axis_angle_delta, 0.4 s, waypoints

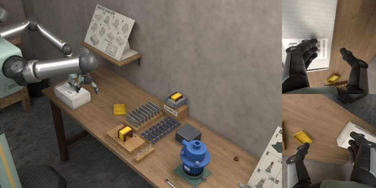R 479 -222 1007, 14 13 -98, -46 89 5, 109, tips 0 -65 145, 23 63 147, 0 63 147, -23 63 147. L 572 16 903, 22 0 -98, 98 -3 22, 61, tips 0 40 145, 23 -39 146, 0 -39 146, -23 -41 146. Base. Camera -492 -1600 2160, 60 55 -58, 69 -73 2

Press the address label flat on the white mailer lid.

right position: 0.1 0.0 0.0; rotation: 0.02 1.00 0.02 0.1; gripper: 11.0; thumb: 0.0 -0.1 -0.1; index: 0.0 0.0 -0.1; middle: 0.0 0.0 0.0; ring: 0.0 0.0 0.0
left position: 2.4 0.0 -0.3; rotation: 0.52 -0.84 0.15 0.8; gripper: 6.1; index: 0.0 0.0 0.0; middle: 0.0 0.0 0.0; ring: 0.0 0.5 0.1
base: 0.0 0.0 0.0
